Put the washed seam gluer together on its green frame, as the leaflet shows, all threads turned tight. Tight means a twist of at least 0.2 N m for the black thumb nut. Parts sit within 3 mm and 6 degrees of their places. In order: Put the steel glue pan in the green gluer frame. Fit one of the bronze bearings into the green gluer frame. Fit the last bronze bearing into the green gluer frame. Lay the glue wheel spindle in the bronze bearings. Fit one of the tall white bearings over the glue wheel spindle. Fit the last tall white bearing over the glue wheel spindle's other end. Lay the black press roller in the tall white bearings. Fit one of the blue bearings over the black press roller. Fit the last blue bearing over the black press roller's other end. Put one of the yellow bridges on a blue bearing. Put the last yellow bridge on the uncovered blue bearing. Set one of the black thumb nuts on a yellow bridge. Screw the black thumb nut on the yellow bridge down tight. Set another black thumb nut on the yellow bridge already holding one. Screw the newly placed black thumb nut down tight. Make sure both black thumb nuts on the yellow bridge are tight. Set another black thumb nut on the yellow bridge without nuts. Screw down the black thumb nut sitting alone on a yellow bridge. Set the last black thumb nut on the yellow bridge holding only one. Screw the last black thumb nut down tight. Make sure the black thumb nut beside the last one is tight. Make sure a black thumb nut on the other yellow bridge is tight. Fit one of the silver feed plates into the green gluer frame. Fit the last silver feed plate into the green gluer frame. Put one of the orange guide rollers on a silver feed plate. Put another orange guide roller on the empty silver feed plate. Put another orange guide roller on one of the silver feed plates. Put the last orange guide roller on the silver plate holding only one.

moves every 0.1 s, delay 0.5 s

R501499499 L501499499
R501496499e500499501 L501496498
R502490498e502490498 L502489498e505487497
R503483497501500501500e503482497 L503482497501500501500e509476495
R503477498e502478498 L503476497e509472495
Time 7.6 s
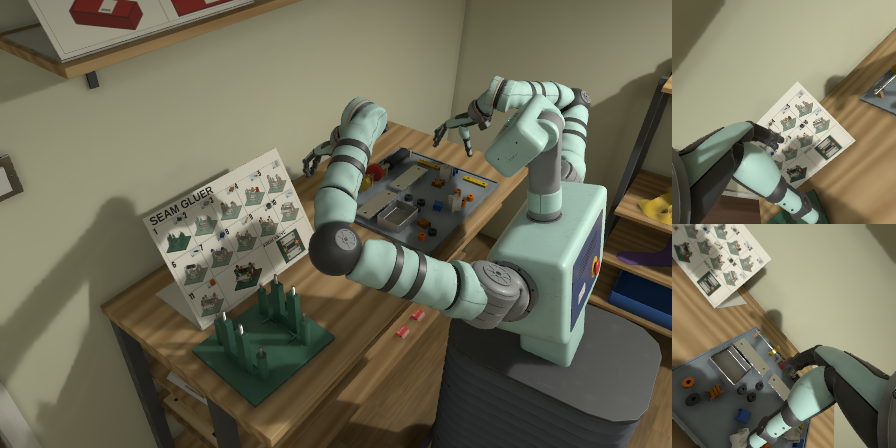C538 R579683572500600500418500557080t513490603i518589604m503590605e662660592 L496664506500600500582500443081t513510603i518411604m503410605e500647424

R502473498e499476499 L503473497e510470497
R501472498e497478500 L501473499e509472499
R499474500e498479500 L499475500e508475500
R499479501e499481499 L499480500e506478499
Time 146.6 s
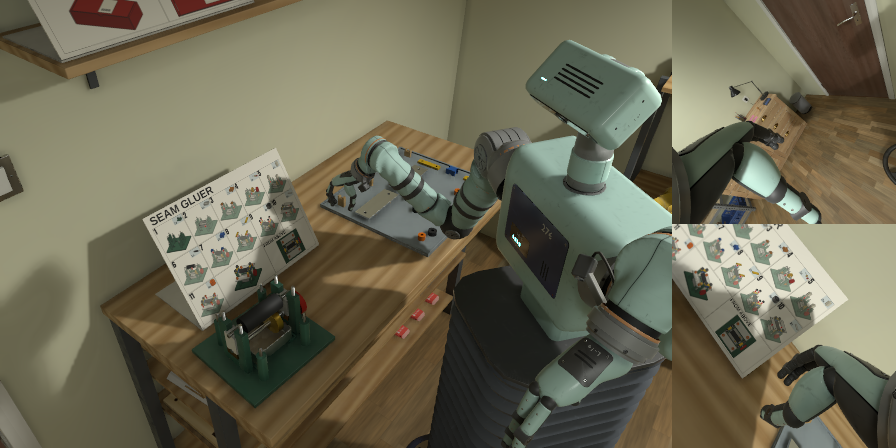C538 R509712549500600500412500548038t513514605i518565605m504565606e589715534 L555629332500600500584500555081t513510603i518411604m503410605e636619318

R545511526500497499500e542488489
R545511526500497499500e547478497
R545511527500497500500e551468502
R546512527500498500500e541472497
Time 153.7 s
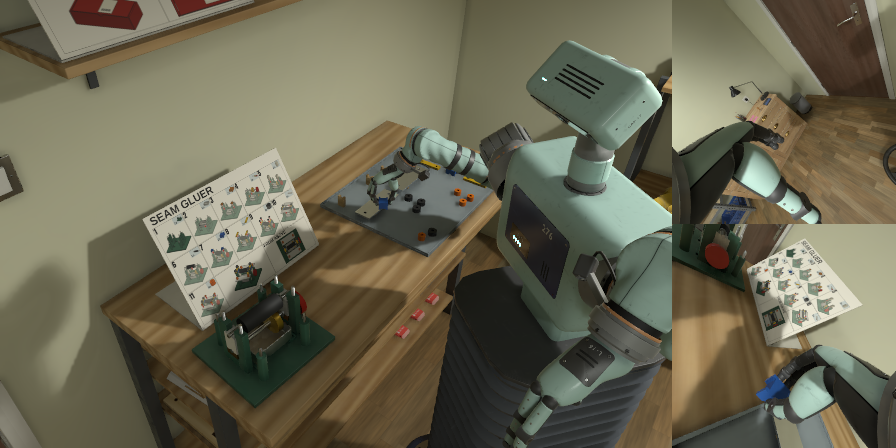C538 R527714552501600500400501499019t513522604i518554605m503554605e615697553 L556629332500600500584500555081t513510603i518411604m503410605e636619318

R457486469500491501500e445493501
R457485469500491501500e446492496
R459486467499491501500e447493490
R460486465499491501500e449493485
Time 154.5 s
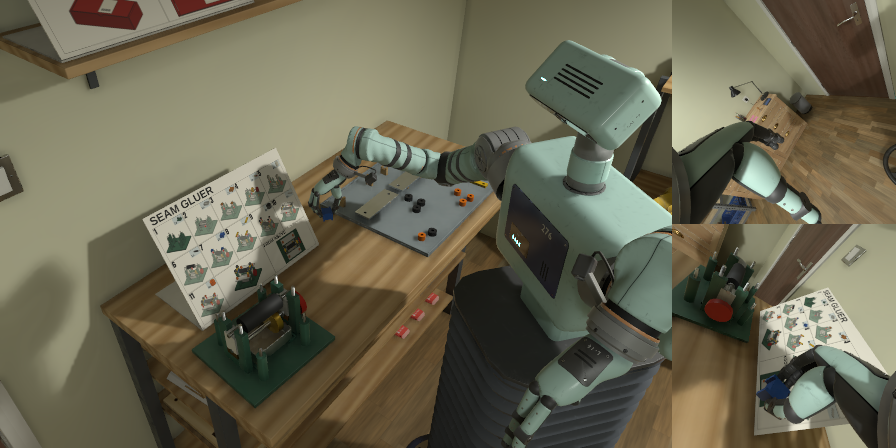C538 R489702525501600501404501472019t513522604i518554605m503554605e567691559 L555629332500600500584500555081t513510603i518411604m503410605e636619318

R472492454499490501500e463496465
R475493452499490501500e466496463
R477495450499491501500e470495462
R480496448499491500500e473494460
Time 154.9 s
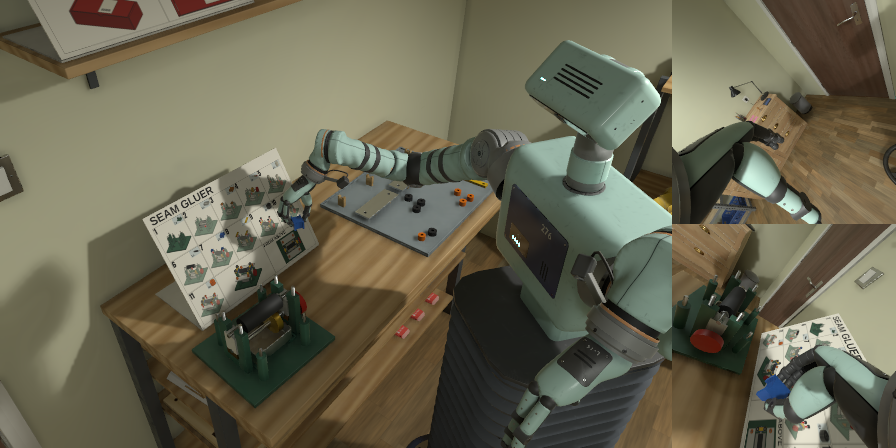C538 R472698508501600501409501459019t513522604i518554605m503554605e546688549 L555629332500600500584500555081t513510603i518411604m503410605e636619318

R483497447499490500500e477494459
R486499447499490501500
R487500447499491501500
R487501447499491501500
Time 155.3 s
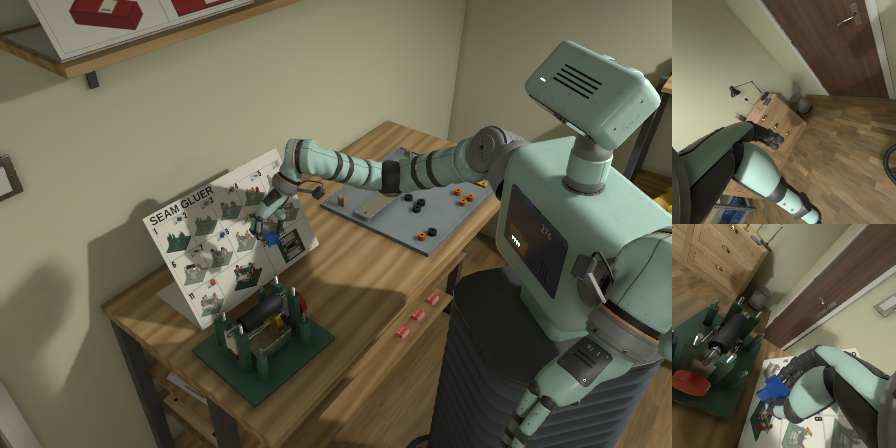C538 R459695488500600501415501447019t513522604i518554605m503554605e530685534 L555629332500600500584500555081t513510603i518411604m503410605e636619318

R488507451499492501500
R490515457499493501500
R494521469499494501500
R497524482
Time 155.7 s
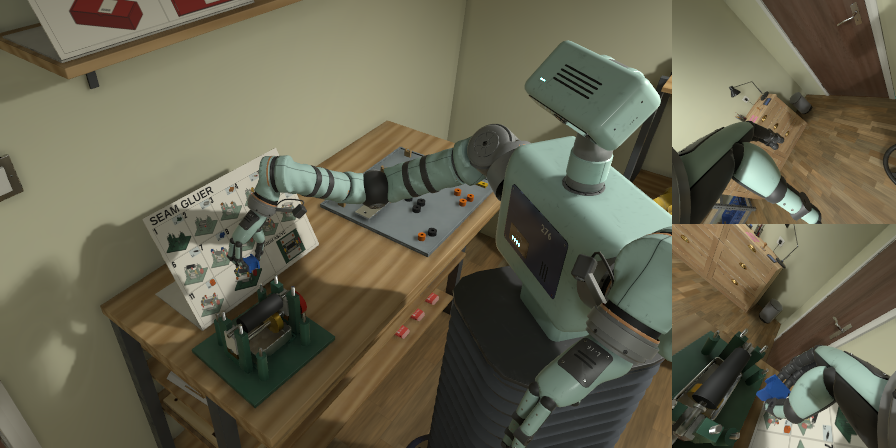C538 R451695465501600501424501435019t513522604i518554605m503554605e521681516 L555629332500600500584500555081t513510603i518411604m503410605e636619318

R499521492499498500500
R501515498
R502508500
R501502501
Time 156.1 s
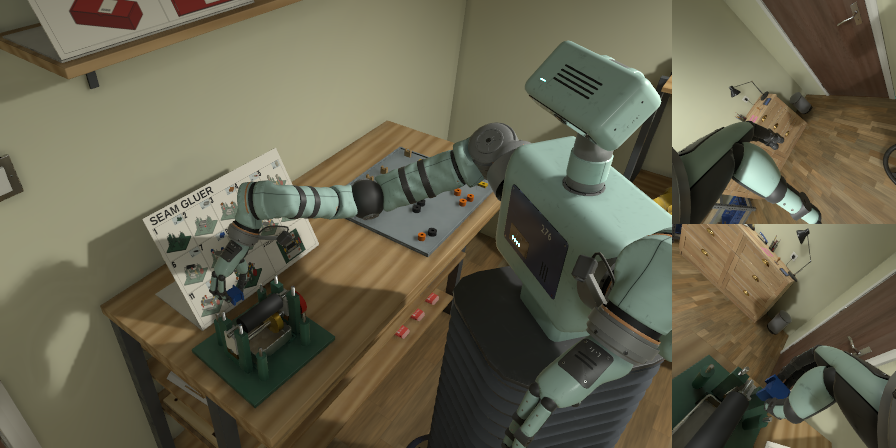C538 R446699445500600501431501427019t513522604i518554605m503554605e517678502 L555629332500600500584500555081t513510603i518411604m503410605e636619318

hold
R501498501
hold
hold
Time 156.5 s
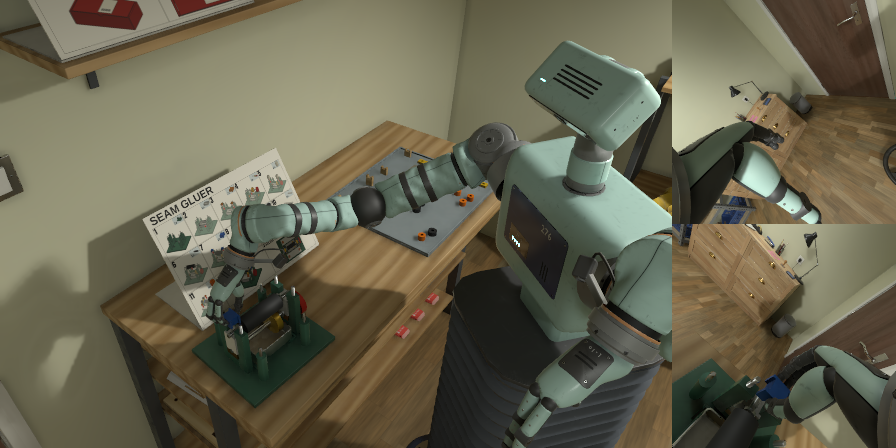C538 R445707441501600500433500426019t513522604i518554605m503554605e518679499 L555629332500600500584500555081t513510603i518411604m503410605e636619318

R502498502
R503498502
hold
hold
hold
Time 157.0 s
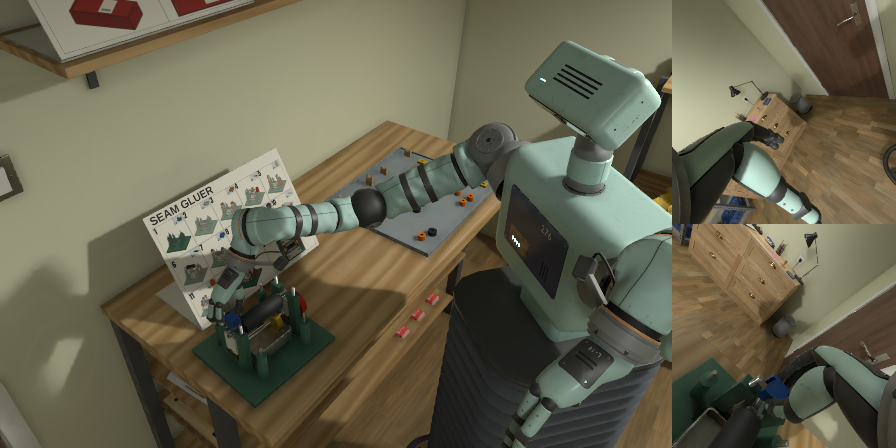C538 R445708441500600500433500425019t513522604i518554605m503554605e518680499 L555629332500600500584500555081t513510603i518411604m503410605e636619318

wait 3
R501499502
R501501502500499500500
R501502502500498500500
R500502501500498500500
R500503501
R501503501
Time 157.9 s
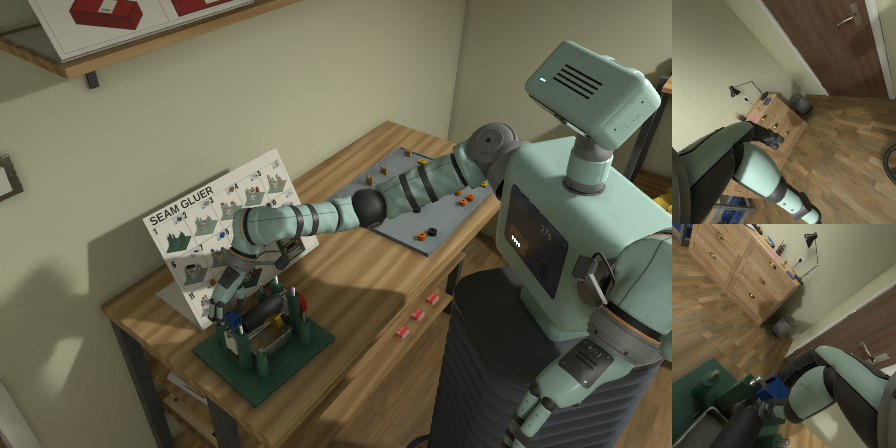C538 R446708441500600500433500426019t513522604i518554605m503554605e519680500 L555629332500600500584500555081t513510603i518411604m503410605e636619318

R502503501
R501503501
R501503502
R501503502
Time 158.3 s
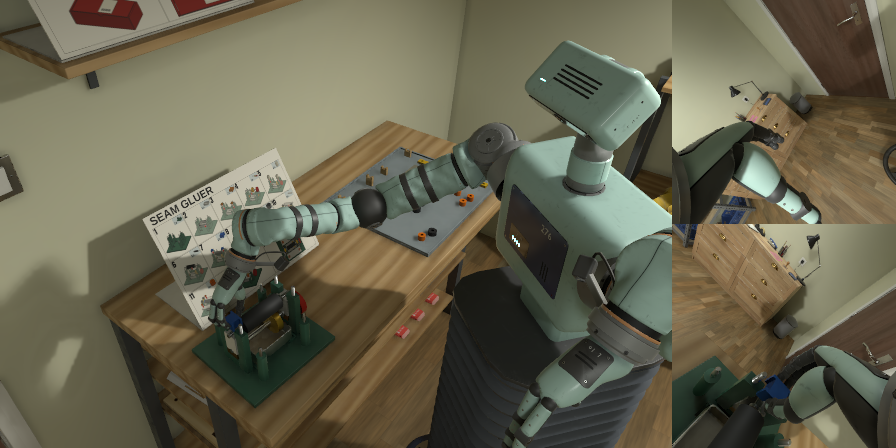C538 R445710442500600500435500424019t513522604i518554605m503554605e519680499 L555629332500600500584500555081t513510603i518411604m503410605e636619318

R501502501
hold
hold
hold
